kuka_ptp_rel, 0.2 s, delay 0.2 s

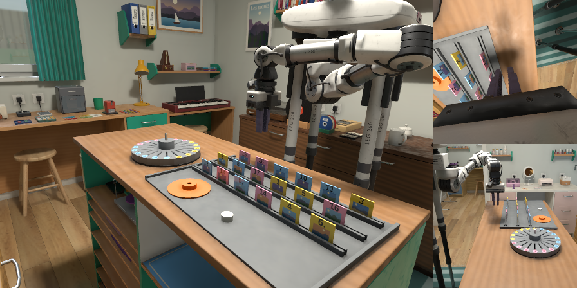R joints -57 109 74 142 66 84 18, 511 -92 128, 1 0 -100, -97 24 -1, 14. Torso joints 625. Base. Camera 1288 346 336, -74 -60 -29, -63 77 2

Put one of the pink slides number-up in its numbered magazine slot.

PTP_REL {A1 0.01, A2 -0.01, A3 0.10, A4 0.00, A5 0.08, A6 -0.06, A7 0.01}
